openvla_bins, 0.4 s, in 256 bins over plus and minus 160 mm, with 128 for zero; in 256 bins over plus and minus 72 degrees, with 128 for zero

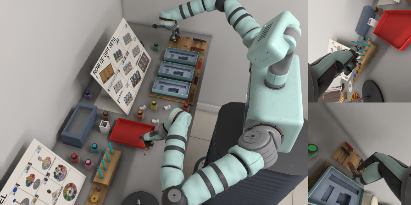R 122 -362 1570, 16 72 68, 45 -66 60, 3, tips 13 29 104, 13 50 105, 6 38 52. L -20 194 1105, -10 86 50, 98 16 -8, 0, tips 45 -84 66, 20 -39 47, 4 -38 45. Base. Camera 1142, 0 -61 -79

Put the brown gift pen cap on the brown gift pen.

128 160 88 127 128 152 1 128 128 128 128 128 128 128 128 128 140 96 152 93 144 153 0 128 128 128 128 128 128 128 128 128 128 128 128
